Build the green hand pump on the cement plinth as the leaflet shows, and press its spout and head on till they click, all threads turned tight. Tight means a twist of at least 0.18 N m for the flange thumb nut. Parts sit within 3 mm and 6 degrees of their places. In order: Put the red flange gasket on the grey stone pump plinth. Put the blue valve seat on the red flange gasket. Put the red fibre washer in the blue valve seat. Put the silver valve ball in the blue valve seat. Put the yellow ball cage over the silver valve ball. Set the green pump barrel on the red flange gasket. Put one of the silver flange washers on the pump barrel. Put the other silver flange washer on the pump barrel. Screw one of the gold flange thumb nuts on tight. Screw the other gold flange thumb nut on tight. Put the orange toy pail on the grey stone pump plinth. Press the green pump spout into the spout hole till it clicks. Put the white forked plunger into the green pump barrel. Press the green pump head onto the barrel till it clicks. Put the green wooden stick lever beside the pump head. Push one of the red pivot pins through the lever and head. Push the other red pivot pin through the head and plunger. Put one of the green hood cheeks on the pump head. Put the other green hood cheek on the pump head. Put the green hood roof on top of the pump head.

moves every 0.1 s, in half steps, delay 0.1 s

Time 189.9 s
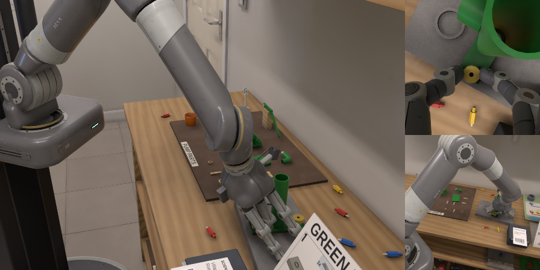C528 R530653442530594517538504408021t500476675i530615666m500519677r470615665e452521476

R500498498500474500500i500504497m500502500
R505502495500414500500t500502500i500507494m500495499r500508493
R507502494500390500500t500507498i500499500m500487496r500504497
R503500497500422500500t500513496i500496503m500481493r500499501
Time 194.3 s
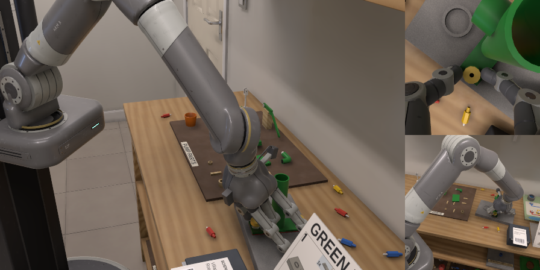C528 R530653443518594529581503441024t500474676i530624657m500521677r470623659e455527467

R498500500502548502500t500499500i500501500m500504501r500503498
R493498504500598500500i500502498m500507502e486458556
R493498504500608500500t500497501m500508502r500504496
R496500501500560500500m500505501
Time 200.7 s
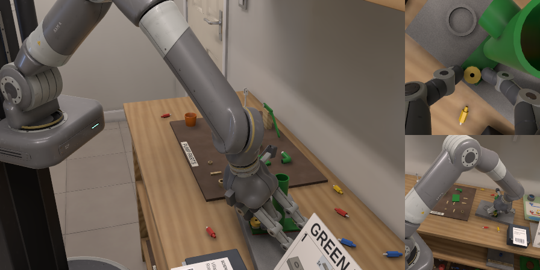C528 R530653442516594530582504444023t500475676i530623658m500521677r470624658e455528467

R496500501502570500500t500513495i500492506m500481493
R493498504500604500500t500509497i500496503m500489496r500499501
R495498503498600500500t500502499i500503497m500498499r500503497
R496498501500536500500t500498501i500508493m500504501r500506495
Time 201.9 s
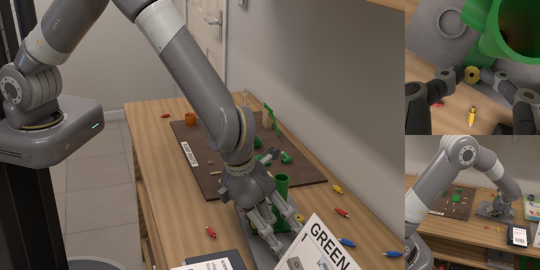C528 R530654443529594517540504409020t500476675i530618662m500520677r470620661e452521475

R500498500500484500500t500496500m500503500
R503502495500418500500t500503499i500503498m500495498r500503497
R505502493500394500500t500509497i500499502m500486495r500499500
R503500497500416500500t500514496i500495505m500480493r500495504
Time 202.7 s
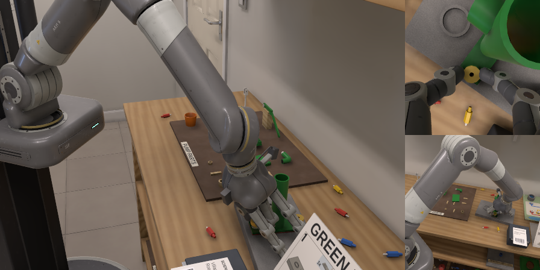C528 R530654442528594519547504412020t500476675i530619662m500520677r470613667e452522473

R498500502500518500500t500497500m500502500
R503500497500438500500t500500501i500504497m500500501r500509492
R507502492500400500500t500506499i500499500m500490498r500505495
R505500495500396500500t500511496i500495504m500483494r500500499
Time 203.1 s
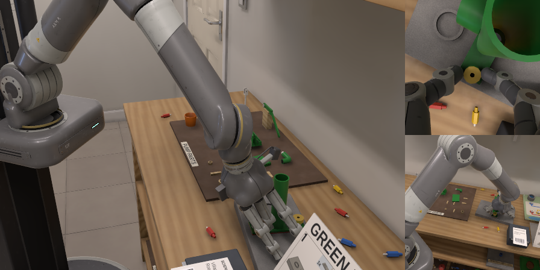C528 R530654442522594526568504427022t500475676i530623658m500520678r470619662e453525469

R500500500500464500500t500514495i500492507m500481492r500495504
R496500501502554500500t500511496m500484494e492478530
R493498504500600500500t500504499i500502499m500494498r500502499
R495498505500608500500t500499501i500505496m500501501r500506496
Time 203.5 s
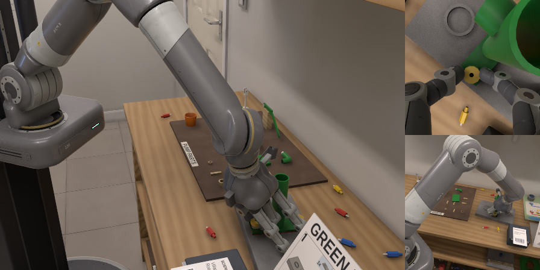C528 R530654443526594522554504416019t500477675i530615665m500519677r470613667e453523472

R497498503500552500500t500497500i500505496m500502500
R500500498500466500500t500496500m500503500
R503502495500410500500t500504499i500505495m500493498r500507494
R505502495500390500500t500510497i500501499m500484495r500503497
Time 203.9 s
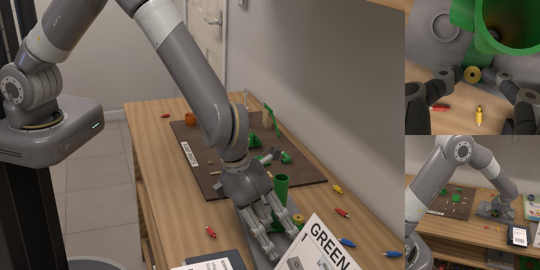C528 R530654442525594524562504422025t500474676i530620661m500522678r470618663e453524471

R504500499500430500500t500515495i500496503m500478492r500498501
R500500502502522500500i500494505r500492506
R495498503500588500500t500507498i500498502m500490497r500497503
R493498506500608500500t500501500i500505496m500501500r500503498
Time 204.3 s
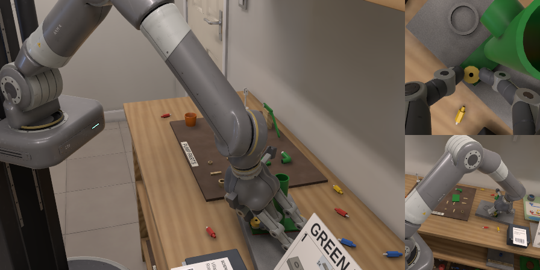C528 R530654442525594524561504421019t500476675i530614666m500519677r470615665e453524470

R497500505500582500500t500498500m500502500r500505496
R500500500500502500500t500497500m500502500r500504497
R503500497500428500500t500501500i500508493m500497499r500506495
R505502495500396500500t500507498i500504496m500488496r500501499
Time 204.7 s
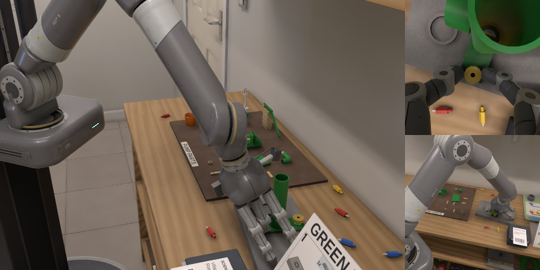C528 R530654443526594522555504417024t500474675i530619662m500522678r470621660e452523471

R505500497500404500500t500512496i500499500m500481493r500497503
R500500500500482500500t500513496i500494505m500480493r500491507
R497500503502568500500t500510497i500497502m500486495r500495504
R493498506500604500500t500503499i500503497m500497499r500501499e485456561
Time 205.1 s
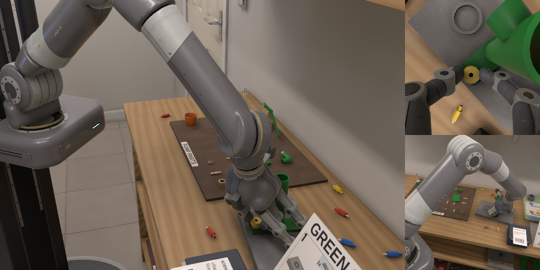C528 R530654442523594526567504426019t500477675i530613667m500519677r470615665e453525468

R495500505500602500500t500498500i500506495m500502500r500505496e491462570
R498500502500536500500t500497500m500502500r500505496
R500500498500452500500t500498501i500509493m500501501r500505496
R504502491500404500500t500504499i500510492m500491498
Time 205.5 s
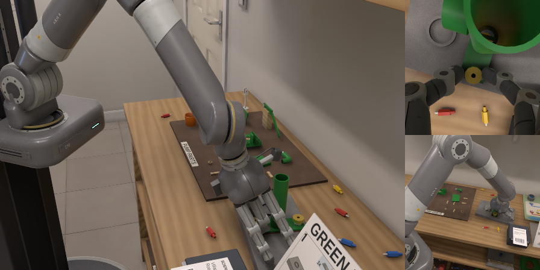C528 R530654443528594520549504413025t500475675i530615665m500523678r470621661e452522473

R505502495500390500500t500510497i500505496m500484494r500499501
R502500500500448500500t500514495i500497502m500480492r500494505
R498500500500540500500t500513496i500492506m500482493r500491507
R495498503500594500500t500506498i500498502m500493498r500498502
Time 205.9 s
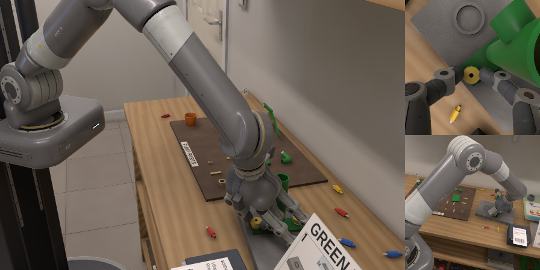C528 R530654442521594527573504431019t500476675i530616664m500518677r470617664e454526468

R493498506500608500500t500499500i500505496m500501501r500505496
R495500503500588500500t500497500i500505496m500502500
R496500501500544500500t500497500i500504497m500502500
R498500500500512500500
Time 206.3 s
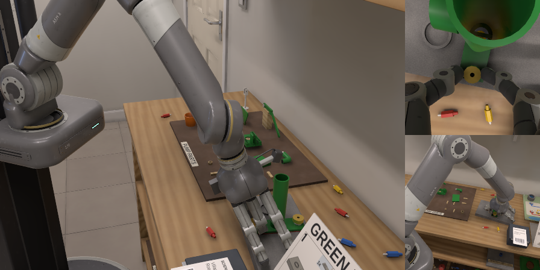C528 R529654443532594511522504403025t500474675i530620661m500522678r470621660e451519478

Rt500500501
Rt500501500
hold
R502500500500496500500
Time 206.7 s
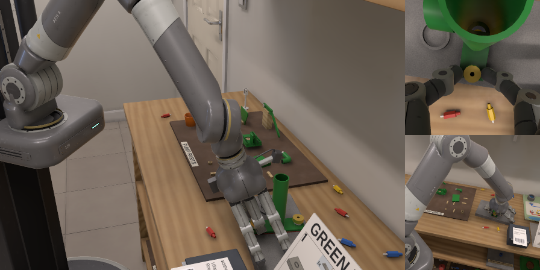C528 R529654443532594511521504402025t500474676i530621660m500522678r470622660e451519478

R503500497500460500500
R505500495502420500500i500503497r500503497
R506502490502398502500t500501500m500498500
R505500493502392502500t500506498i500501499m500491497r500500499
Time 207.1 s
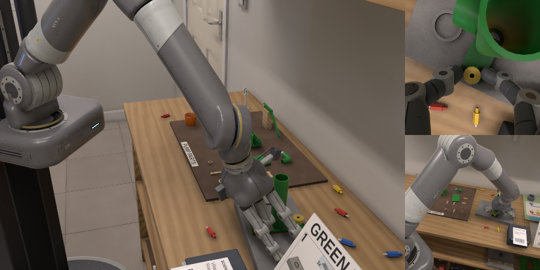C528 R530654442523594526566504425025t500474676i530623659m500522677r470623658e453525468

R502500498502454500500t500511496i500493506m500484494r500493506
R498500500500548500500t500512496i500493505m500484494r500493505e493478526
R492498502500598500500t500505499i500498501m500495499r500499501
R493498504500608500500t500499501i500505496m500502501r500505496
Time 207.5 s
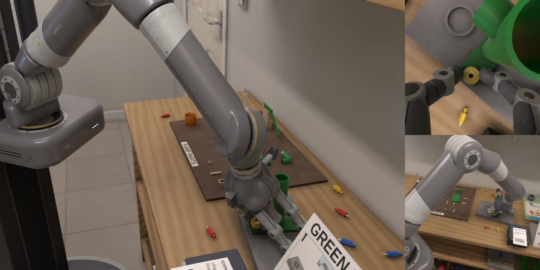C528 R530654443526594523556505417021t500475675i530617663m500519677r470617663e453524470

R496498501500560500500t500497501m500503501
R500500498498474500500t500498500m500502500
R505502495500414500500t500503499i500501499m500495499
R505502495500392500500t500509497i500497502m500487496r500497503
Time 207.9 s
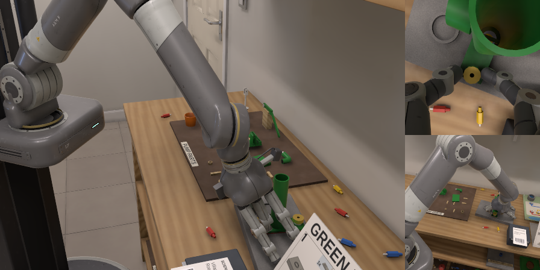C528 R530654442525594524560505420025t500473676i530624658m500521677r470624658e453524470

R503500497500424500500t500514495i500493506m500481493r500493506
R500500500500512500500i500491507m500483493r500491507
R495498503500582500500t500508498i500498502m500490497r500497503
R493498506500606500500t500501500i500505496m500499500r500504497
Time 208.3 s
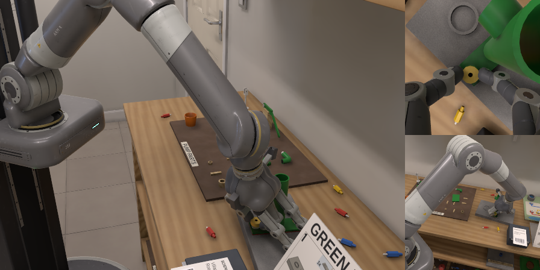C528 R530654442524594525562505422019t500476675i530612667m500518677r470616664e453524469

R497500505500588500500t500498500m500502500r500507494
R500498500500510500500t500497500m500502500
R503500497500432500500t500501500i500507494m500499500r500503497e510526463
R505502493502396500500t500506498i500503497m500490497r500502498
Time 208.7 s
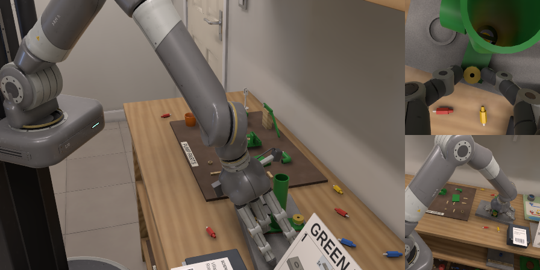C528 R530654442527594522553504415024t500474675i530621661m500521677r470620661e452523471

R505502497502398500500t500512497i500498502m500483495r500499501
R502500500500474500500t500514496i500492506m500481493r500495504
R496500501500562500500t500511497i500494505m500485495r500495504
R493500504500602500500t500504499i500501500m500496499r500499500
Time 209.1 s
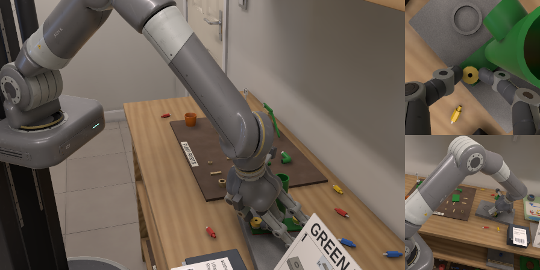C528 R530654442522594527569505427020t500475675i530617664m500518677r470616665e453525468

R495500505500604500500t500499500i500505496m500502500r500504497
R497500503500544500500t500497500i500505496m500502500
R500500498500458500500r500501499
R505502493500408500500t500504499i500504496m500492498r500504496
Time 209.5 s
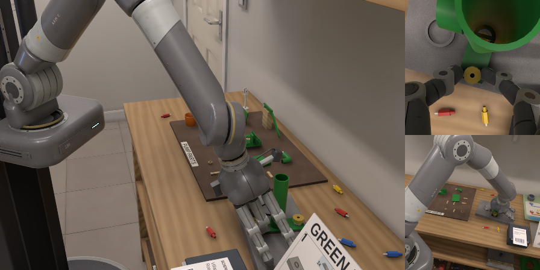C528 R530653443528594520547504412025t500473676i530621661m500522678r470619662e452522472

R505502495500390500500t500510497i500499500m500484495r500501499
R502500500500438500500t500515495i500494504m500480492r500499500
R498500502500530502500i500493506m500482493r500496503e500488518
R495498505500592500500t500506498i500501500m500492497r500499501
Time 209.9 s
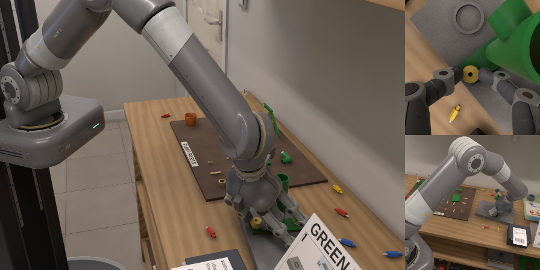C528 R530654442519594528574505433019t500475675i530613667m500517677r470612667e454526466

R495498505500608500500t500499500i500507494m500501500r500505497
R497500505500574500500t500498500m500502500
R500500502500492500500t500498500m500502500
R503500497500424500500t500501500i500509492m500497500r500509492
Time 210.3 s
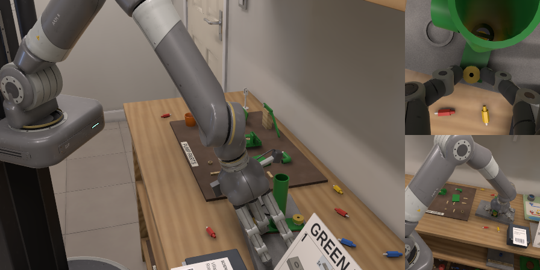C528 R530654443529594518540504409024t500474675i530615665m500521677r470616665e452521473

R507502492500394500500t500507499i500507494m500488497r500506495
R505500497502410500500t500512497i500503498m500482494r500501499
R500500500502492500500t500513496i500497503m500482493r500495504
R495500503500574500500t500509497m500488495r500496503
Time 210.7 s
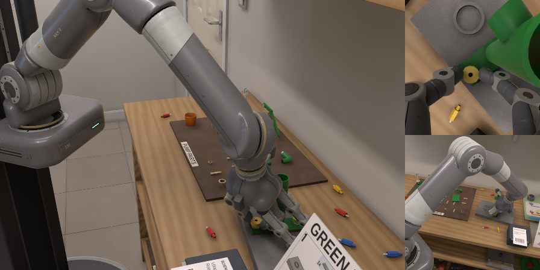C528 R530654442518594530579505438019t500475675i530617664m500517677r470616664e454527465

R493500506500606500500t500502499i500499500m500497499r500502499e485456565
R495500505500598500500t500498500i500503498m500501500r500505496e490464566
R498500502500528500500t500497500m500502500
R502500498500446500500t500499501i500509492m500501501r500507494
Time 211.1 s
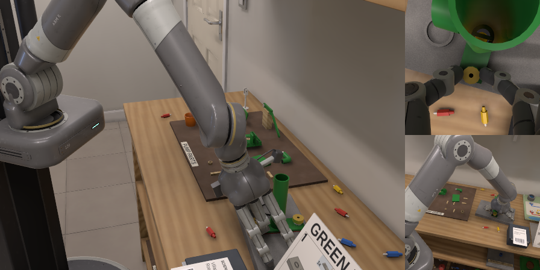C528 R530654443531594516536505407024t500474675i530614666m500521678r470618663e451521474

R505502493500402500500t500505499i500509492m500491498
R505502497500392500500t500510497i500504497m500484494r500500499
R502500500500456500500t500514495i500499501m500481492r500493506
R498500500500548502500t500512496i500497502m500483493r500493505
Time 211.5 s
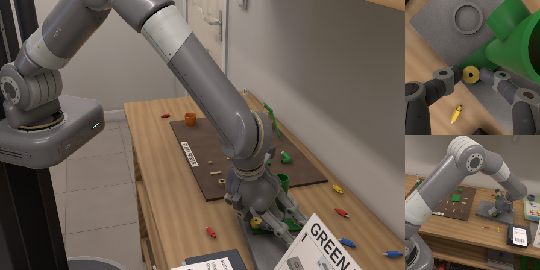C528 R530654442516594531582505442020t500474675i530617664m500518677r470619661e454528465

R493500504500598500500t500505498i500498501m500493498r500499501
R493500506500608500500t500499500i500501499m500501501r500504497
R497500503500560500500t500497500i500501500m500503500r500509492
R500500500500474500500i500499501m500502500
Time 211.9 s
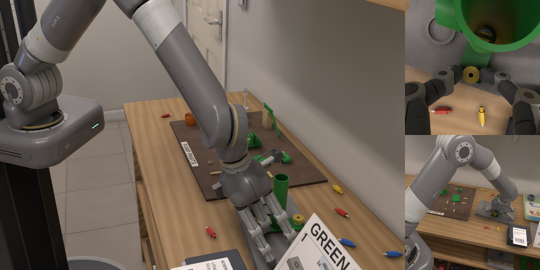C528 R530654443531594515533505406024t500474675i530616664m500521678r470617664e451521474

R503502495500414500500t500503500i500508493m500495499r500507494
R505502495500392500500t500509498i500505496m500486496r500503497
R504500499500424500500t500514496i500502498m500481493r500498501
R500500502502512500500i500496503m500482493r500493505
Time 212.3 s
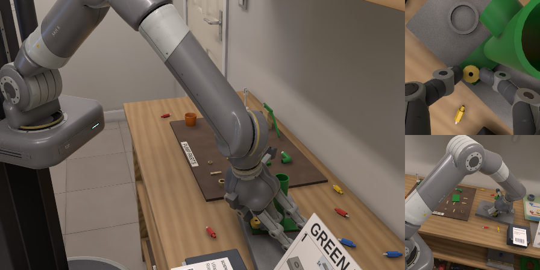C528 R530654442516594530582504443019t500475675i530619662m500518677r470617663e454528464

R497500505502584500500t500507498i500496503m500490497r500498501e487462546
R495498505500606500500t500501500i500501499m500499500r500506495
R495500507500598500500t500498500m500502500
R497500505500558500500t500498500m500502500r500510493
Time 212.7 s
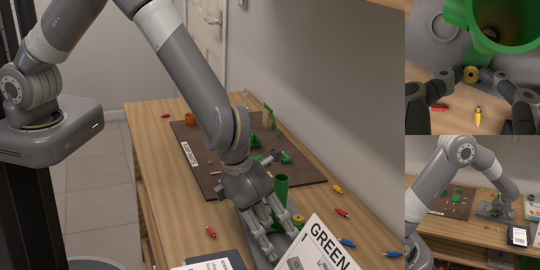C528 R530654443532594515530505405021t500475675i530616664m500519677r470612667e451520475

R498500500500520500500t500498500i500500501r500508494
Rt500499500
Rt500501500i500500501
R500500498498490500500i500501499
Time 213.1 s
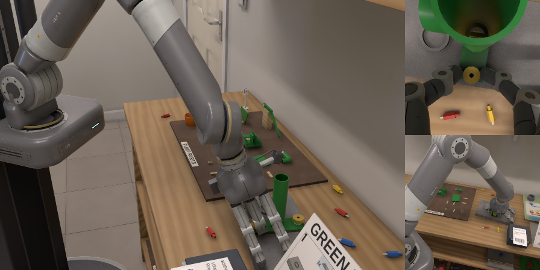C528 R530654443533594512522505402024t500473675i530616664m500521677r470620661e451519477

R499500496498450500500
R501500496498410500500t500503501i500509493m500502501r500505495
R505500493500392500500t500501500i500507494m500498500r500505496
R505500497500404500500t500506498i500501499m500490497r500501499
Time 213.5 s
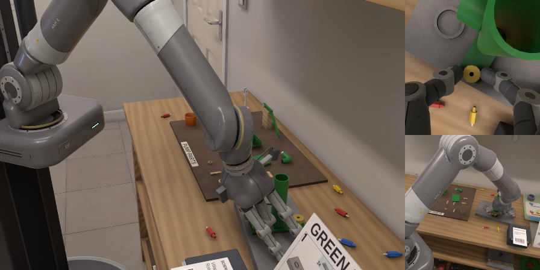C528 R530654442521594526571504430024t500474676i530622659m500521678r470623659e453525467

R502500498500484500500t500511496i500493506m500483494r500492506
R497500503500568502500t500509497i500494505m500486495r500494505
R493498506500604500500t500503499i500501500m500498499r500501500
R495500505500602500500t500498501i500505495m500503501r500506495
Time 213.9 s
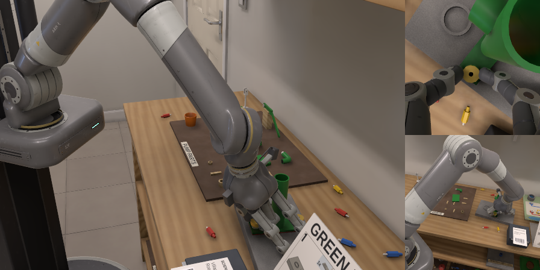C528 R530654442527594520550504414021t500475675i530618663m500519677r470619662e452522471

R498500500500536500500t500497501m500504501
R502500498500450500500t500499500i500504496m500502501r500503497
R505502493500402500500t500505498i500504496m500492498r500502498
R505502495500390500500t500511497i500501499m500485495r500499501
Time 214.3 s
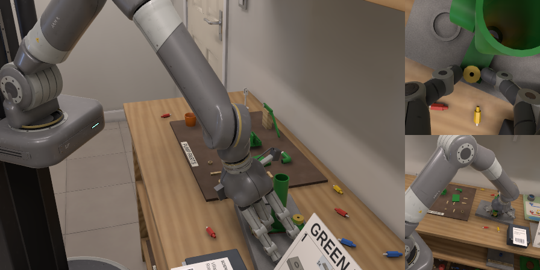C528 R530654442523594524564504424024t500474676i530619662m500520677r470621661e452524468

R504500499502446500500t500514495i500496503m500481492r500495504
R498500500502538500500m500483493r500494505
R495498505500594500500t500506498i500500501m500493498r500498502
R495498505500608500500t500499500i500506496m500502501r500504497e489458570
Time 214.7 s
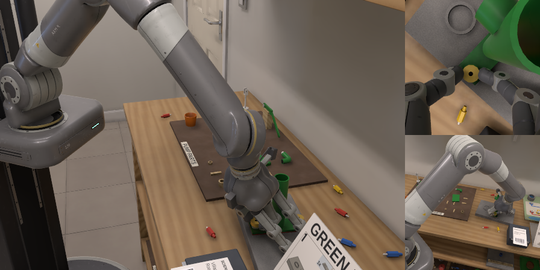C528 R530654442525594523557504418019t500476675i530612667m500518677r470616665e452523469

R497500503500568500500t500497500m500503500
R500500500500482500500
R503502495500418500500t500502500i500507494m500496499r500507494
R507502492500392500500t500507498i500501499m500488497r500503498
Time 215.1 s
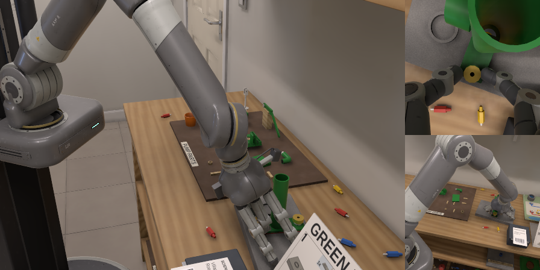C528 R530654442526594523558504418024t500473675i530619662m500521677r470620661e452523470

R506500499500414500500t500512496i500495504m500482494r500498502
R500500502500502500500t500514496i500492506m500481493r500492507
R495500503500580500500t500508498i500496503m500489496r500496504
R493498506500606500500t500502500i500503497m500499500r500502498
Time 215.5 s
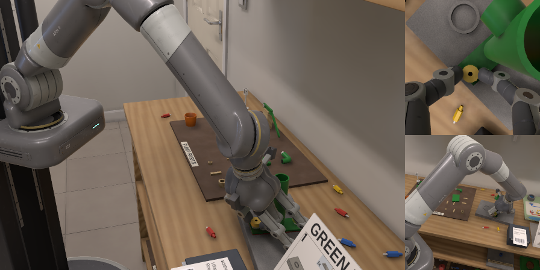C528 R530654442524594524564504423019t500475675i530614665m500518677r470616664e452524468

R495500505500592500500t500498500i500506495m500502500r500505496
R498500502500518500500t500498500m500502500
R503500497500440500500t500501500i500507494m500501501r500506495
R507502492500400500500t500506499i500502499m500491498r500502498
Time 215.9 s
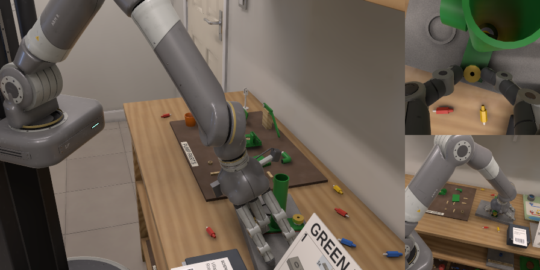C528 R530654442527594520552504414024t500474675i530620660m500521677r470622660e451522471

R505502495500396500500t500511497i500495504m500484495r500497502
R502500500502464502500t500514496m500481493r500492507
R496500501502556502500t500511496i500494504m500484494r500494505
R493500506500602500500t500504498i500502498m500495498r500501500
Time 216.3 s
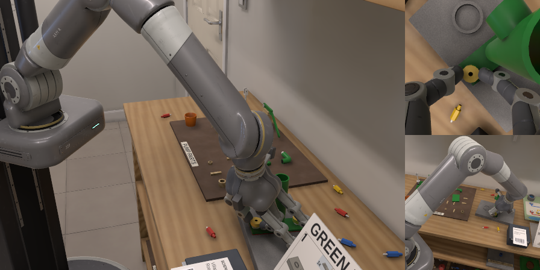C528 R530654442521594527570505429019t500475676i530616664m500517677r470617663e453525466

R495500505500608500500t500499500i500506495m500502500r500505496
R497500503500552500500t500497500i500505496m500503500
R500500498498466500500i500504498
R505502493500410500500t500503500i500503498m500495499r500503497e516534451
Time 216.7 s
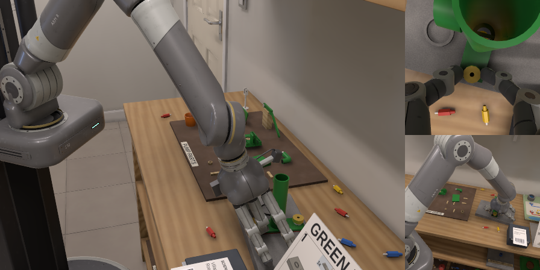C528 R529654442528594518545504411025t500474675i530621660m500522677r470622660e451521472

R507502494502392500500t500508498i500496503m500487496r500499501
R504500499500430500500t500514496i500492506m500481493r500494504
R498500502500520500500m500482493r500492507
R495500503500588500500t500507498i500499501m500491497r500497502
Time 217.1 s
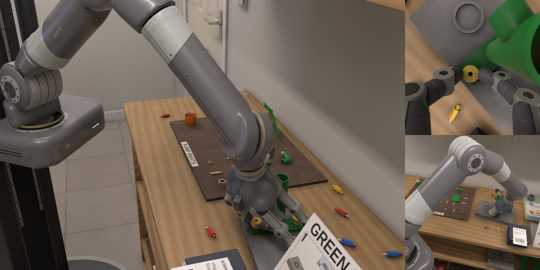C528 R530654442519594528575504434019t500475675i530616664m500517676r470617664e453526466

R493500506500608500500t500500499i500505496m500501500r500502499
R495500503500580500500t500498500m500502500r500504497
R500500500500500500500t500498500m500502500
R503500497500428500500t500501500i500505496m500499500r500506495
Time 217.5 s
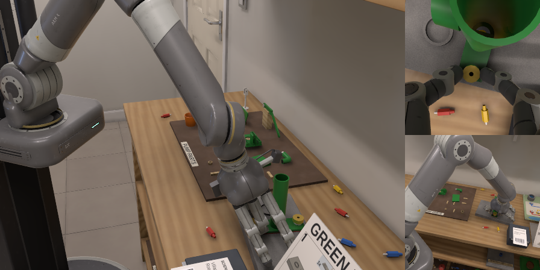C528 R529654443530594516539504408024t500474675i530621660m500521677r470619662e451521473

R505502495500396500500t500507498i500500501m500491497r500503498
R505500497500404500500t500512497i500494505m500484495r500498501
R502500500502484500500t500513496m500482494r500492506
R497500503502570500500t500509497i500496503m500487495r500495504
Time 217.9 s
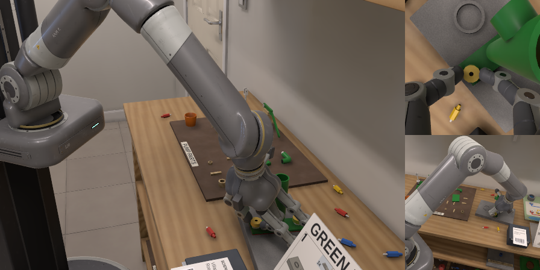C528 R530654442518594529579504439019t500475675i530617663m500517676r470618662e453527464

R493500506500604500500t500503499i500503498m500497499r500502499
R495500505500602500500t500499500i500506495m500502500r500506496
R498500500500536500500t500498500m500502500
R502500498500452500500i500504496m500503501r500504496
